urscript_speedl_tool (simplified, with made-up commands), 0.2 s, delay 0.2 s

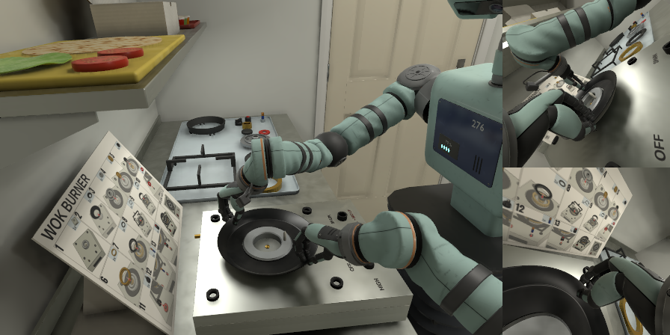R -58 432 565, 2 100 -1, -77 2 64, 0, tips 12 35 103, 21 46 104, 4 46 104. L 89 431 441, -26 94 22, 73 34 -60, 0, tips 13 -34 103, 19 -43 104, 6 -45 104. Base. Camera 537, -2 47 88, 100 4 0

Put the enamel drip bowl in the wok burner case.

right: speedl(in_tool([0.001, 0.001, 0.013, 0.00, 0.00, 0.00]), a=5)
right: rq_move(255)
right: set_thumb([0.000, 0.000, 0.000])
right: set_index([0.000, 0.000, 0.000])
right: set_middle([0.000, 0.000, 0.000])
left: speedl(in_tool([0.001, -0.001, 0.012, 0.00, 0.00, 0.00]), a=5)
left: rq_move(255)
left: set_thumb([0.006, -0.002, -0.006])
left: set_index([0.000, 0.000, 0.000])
left: set_middle([0.000, 0.000, 0.000])
set_base([0.000, 0.000, 0.00])
